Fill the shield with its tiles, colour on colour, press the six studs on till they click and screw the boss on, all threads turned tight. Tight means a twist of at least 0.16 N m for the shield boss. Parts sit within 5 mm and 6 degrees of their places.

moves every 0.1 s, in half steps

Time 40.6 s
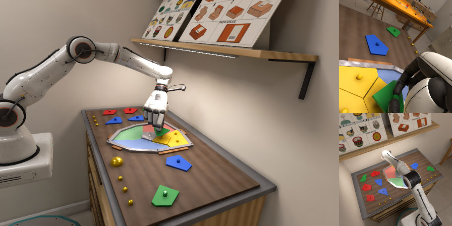C519 R495603480500600496478496403001t525549654i526579656m509564589r486561579l469559572e412513461

R426502547501558503500
R427500546502556505500
R429500546502556505500
R426500547501558503500
R428502544501556503500
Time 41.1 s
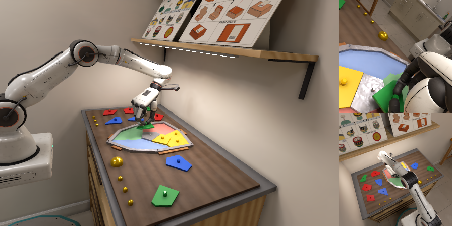C519 R477603492498600496435496424001t525549654i526579656m509564589r486561579l469559572e413517465

R437510539503550504500
R447518533503542504500
R459524524503530504500
R472524515504520502500
R486514506502512501500
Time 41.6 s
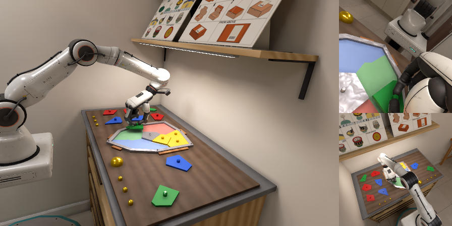C519 R464609501496600497413495451001t525549654i526579656m509564589r486561579l469559572e412516466

R496502500502504501500
R498498499
hold
hold
R499504497502502501500
R501510498
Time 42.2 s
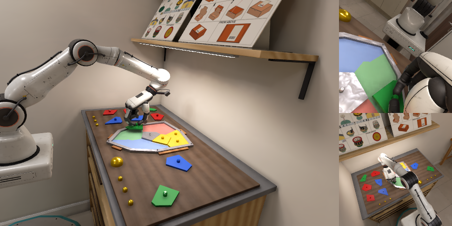C519 R464609501496600498412495453001t525549654i526579656m509564589r486561579l469559572e413516465

R501512498
R498510499
R496510500
R495508502
R495506502
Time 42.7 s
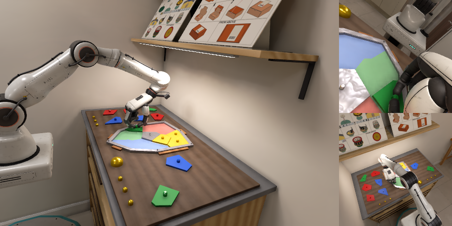C519 R464612501496600498412495453001t525549654i526579656m509564589r486561579l469559572e413517466

R497506501
hold
hold
R498500499t500503499i500497499
R498496499t500501500i500499500
Rt500499500i500501500
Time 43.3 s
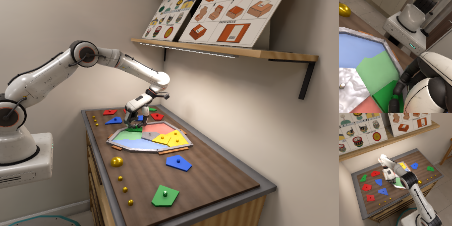C519 R463613501496600498412495453002t525548654i526580657m509564589r486561579l469559572e413518466

R499494497t500499500i500501500
R499484497t500498500i500502500
R498474499t500498500i500502500
R498468508501494498500t500495500i499507500m500499503r500499502l500499502
R497468519500486500500t500494500i499509500m500499508
